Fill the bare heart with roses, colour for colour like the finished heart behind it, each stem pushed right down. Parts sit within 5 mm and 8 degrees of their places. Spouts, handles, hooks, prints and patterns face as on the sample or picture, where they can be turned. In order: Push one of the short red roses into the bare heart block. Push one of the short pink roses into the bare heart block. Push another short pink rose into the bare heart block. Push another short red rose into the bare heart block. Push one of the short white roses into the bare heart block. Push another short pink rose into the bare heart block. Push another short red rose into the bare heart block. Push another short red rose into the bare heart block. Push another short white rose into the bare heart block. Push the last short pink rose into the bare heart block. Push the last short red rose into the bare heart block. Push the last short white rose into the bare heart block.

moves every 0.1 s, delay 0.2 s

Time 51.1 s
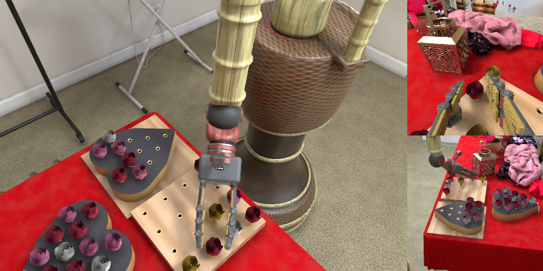C550 R506666318491555417401500511046e526527396

Re498504494
R501499501
R501499501
hold
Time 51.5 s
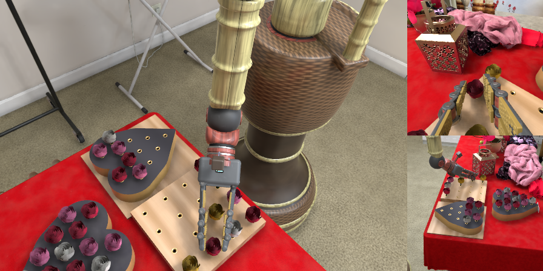C550 R506668318491554417401500511034e525528395

R501498501
R501491502500500500496
R501483502
R499476504
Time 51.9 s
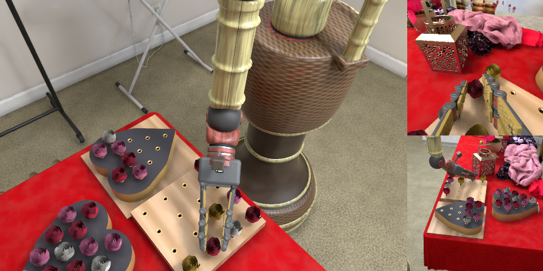C550 R506668317491554417401500511031e525528395

R496476509
R488480520500502500500
R479484531500504500500
R473488540500507500500
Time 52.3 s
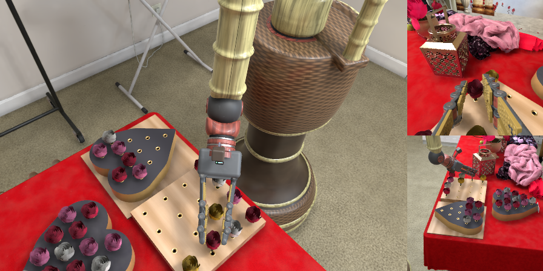C550 R506662319491555417401500511031e526521398

R470489544500509500500
R469491546501512500500
R469492547501514500500
R469494547501515500500
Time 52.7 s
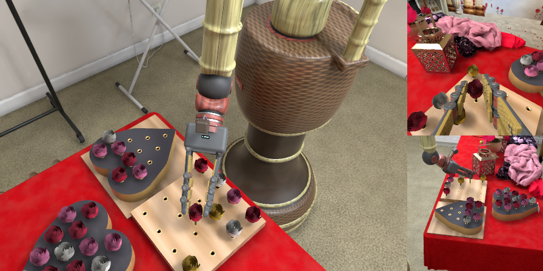C550 R495655334484555418402500520031e521515408

R468495547501515500500
R467496548501515500500
R467498548501513500500
R469500545501511500500
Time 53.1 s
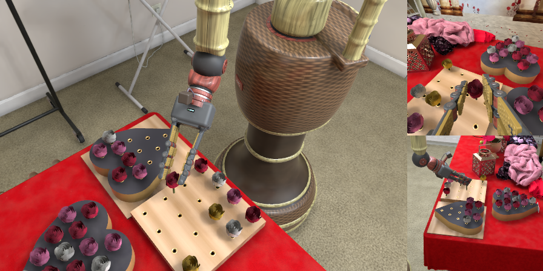C550 R481653354468556423408501539031e517511419

R472502541501508501500
R479504531
R487506520
R495504509500501500500
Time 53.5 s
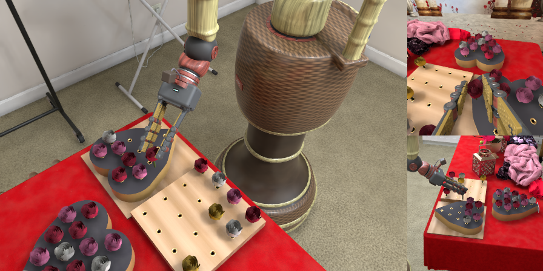C550 R468653372457557430415500552031e511511429

R499501503
hold
hold
R500501502500500499500
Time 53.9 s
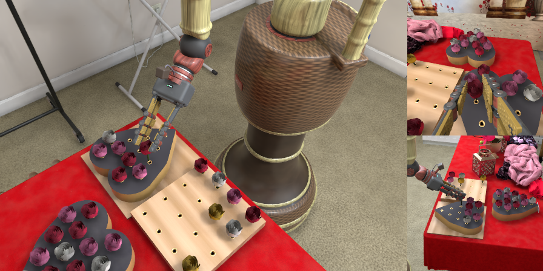C550 R465656377456557430416500554031e508513432

R500504502500500498500
R501508501
R501511501
R501513501
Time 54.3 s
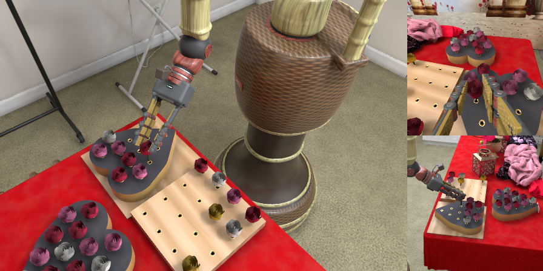C550 R465657377457557430416501554031e507513432

R501513501
R501513501
R501512501
R501509501
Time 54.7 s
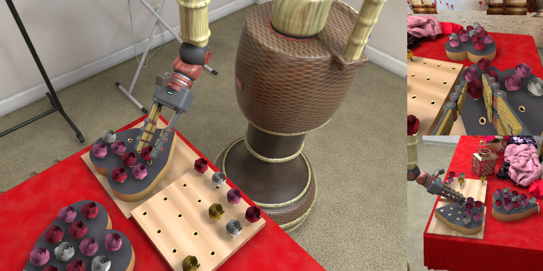C550 R465662377457557430416501554031e504518430

R501504501500500500510
R501503502501500499509
R501502502
hold
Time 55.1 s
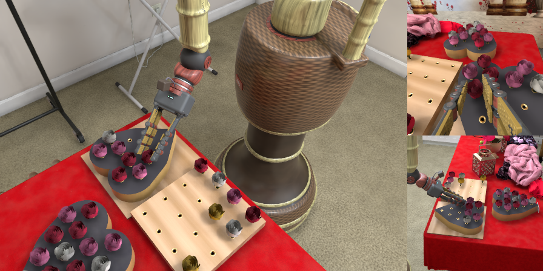C550 R465665377456556430416501554031e502522429

Re495500495
hold
hold
R501497501
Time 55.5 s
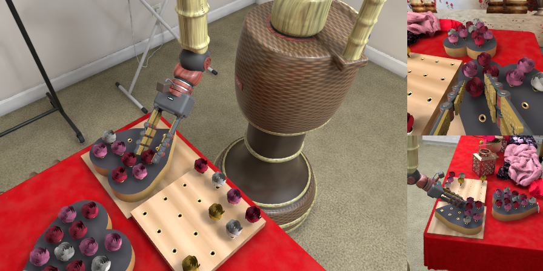C550 R465666377457557430416501554039e502522429

hold
hold
R502490503
R504481505
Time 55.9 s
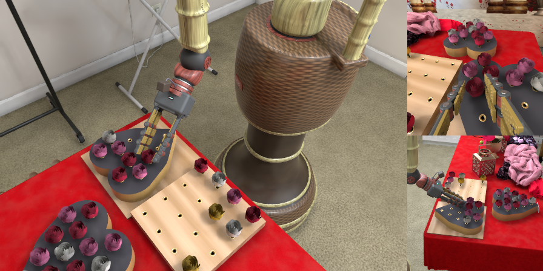C550 R465666377457557431416501554040e502522429

R510469508500498500500
R519464509500496500500
R530467508500494501500
R541478504500492501507
